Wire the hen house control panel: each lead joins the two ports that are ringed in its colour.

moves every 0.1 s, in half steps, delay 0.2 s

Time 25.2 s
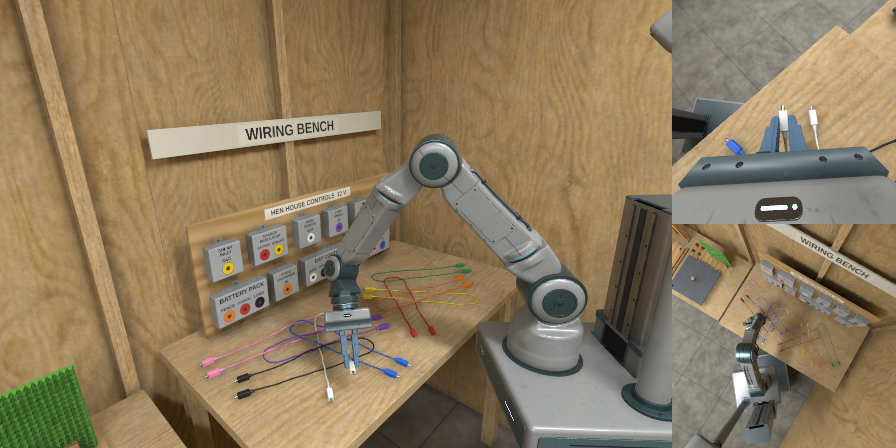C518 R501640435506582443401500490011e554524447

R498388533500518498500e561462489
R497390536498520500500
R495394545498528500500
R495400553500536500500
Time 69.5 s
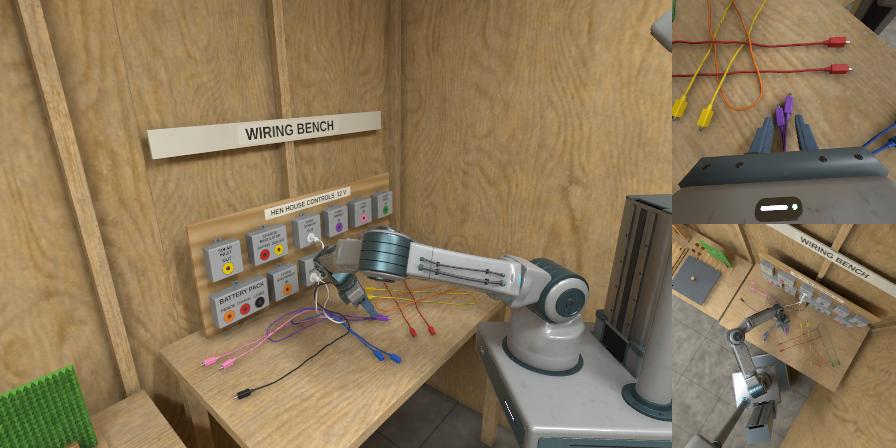C518 R520655508556582513522500402030e519572427

R490506502500490500500
R494506501500492500500
R496508501
R500508500
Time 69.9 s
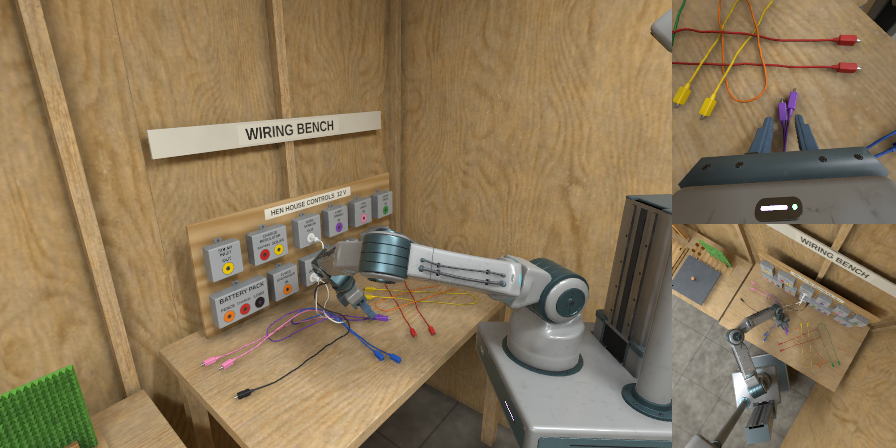C518 R518656509555582517529500404030e519572426

R500508500
R500510500
R500510500
R502508501
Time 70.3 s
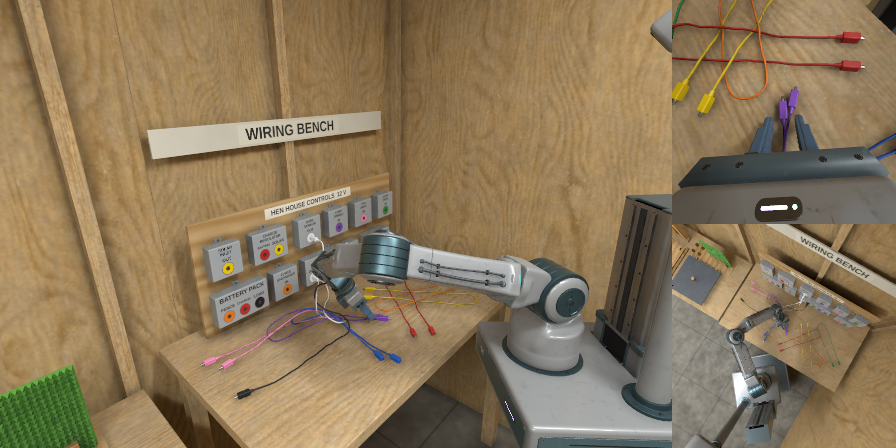C518 R518657509555582517530500405030e519573426

R504506501
R506506500
R507508502
R507506502
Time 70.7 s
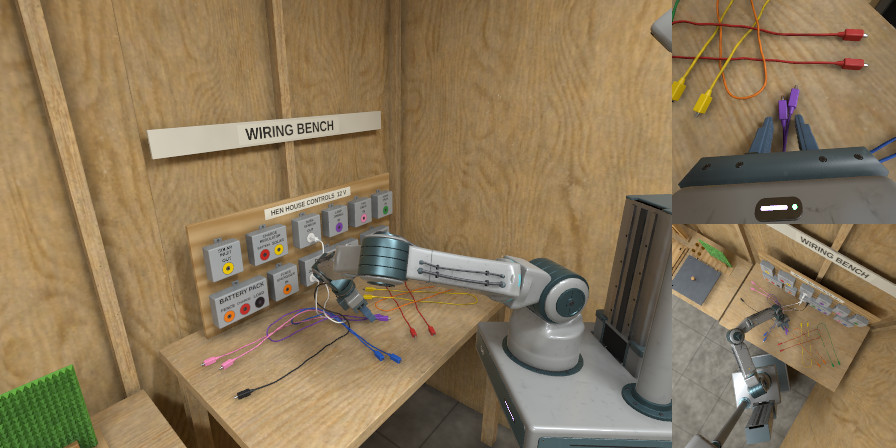C518 R519659509555582517530500405030e519574426

R505506503
R504506501
R507506502
R500500500
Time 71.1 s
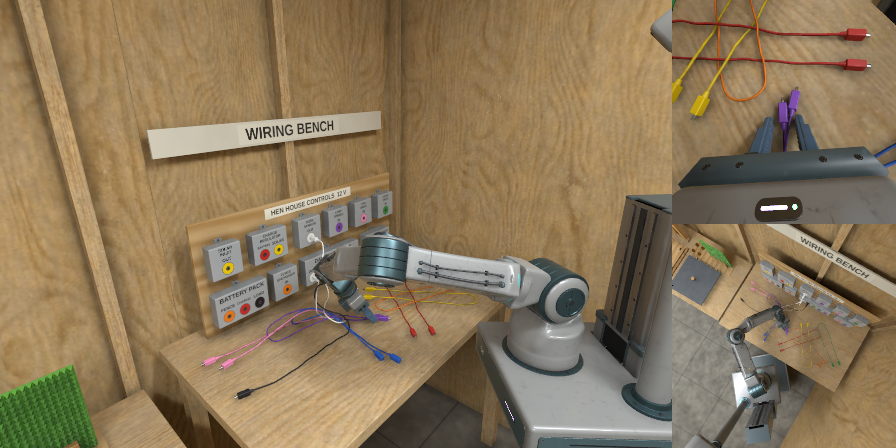C518 R520660509555582517530500405030e519574426

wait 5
R502498500
hold
R504496501
R507498502
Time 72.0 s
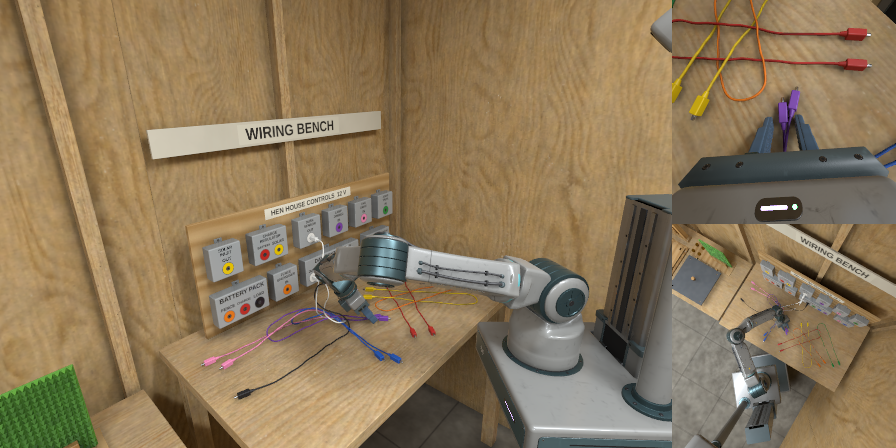C518 R520660509555582517530500405030e519574426

R509500504
R509500502
R509500502
R507500502500500500469
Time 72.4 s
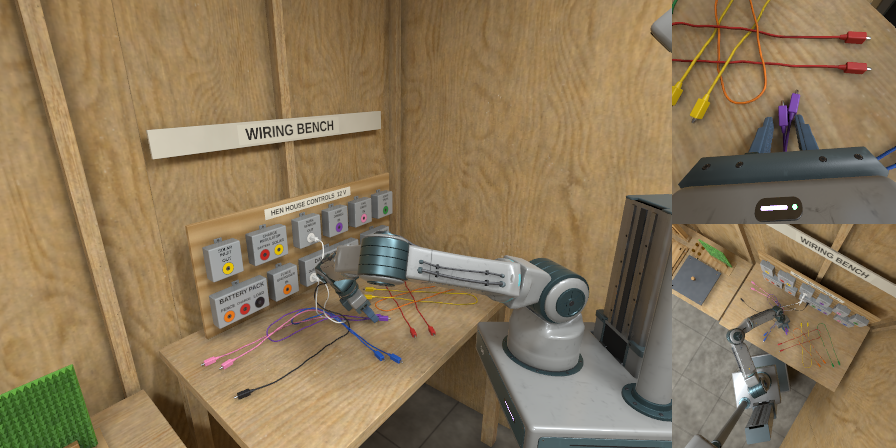C518 R521660509555582517530500405030e519574426

R505500503
hold
hold
hold
